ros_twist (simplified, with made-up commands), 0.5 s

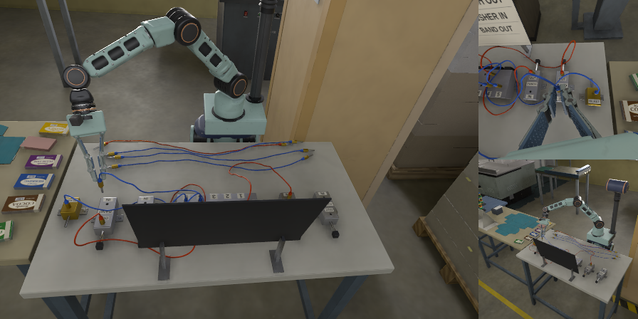R 500 -437 1095, 53 14 -84, 30 -95 3, 11. Base. Camera 1202 -153 1809, -72 14 -68, 11 99 9

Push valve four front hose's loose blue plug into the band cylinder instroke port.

twist: {linear: {x: 0.000, y: 0.001, z: -0.074}, angular: {x: 0.06, y: -0.05, z: -0.04}}
gripper: {position: 0.000}
cmd_vel: {linear: {x: 0.000, y: 0.000}, angular: {z: 0.000}}
